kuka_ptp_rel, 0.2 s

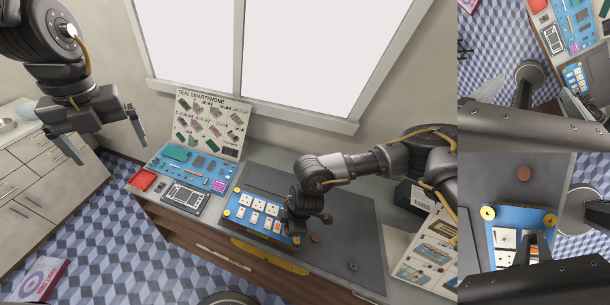R joints 81 26 -115 118 -68 -20 89, 392 -187 883, 0 0 -100, -100 0 0, 15. L joints 146 39 -115 131 -71 39 -152, 380 259 1267, 0 0 -100, 48 -88 0, 110. Torso joints 838. Base. Camera 130 5 1535, 69 4 -72, 6 -100 0

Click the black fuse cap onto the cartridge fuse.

R: PTP_REL {A1 -0.49, A2 -0.07, A3 -0.08, A4 -0.71, A5 0.31, A6 -0.23, A7 -0.64}
R: GRIP(8.1)
L: PTP_REL {A1 -0.05, A2 -0.02, A3 -0.05, A4 -0.10, A5 -0.02, A6 -0.03, A7 -0.11}
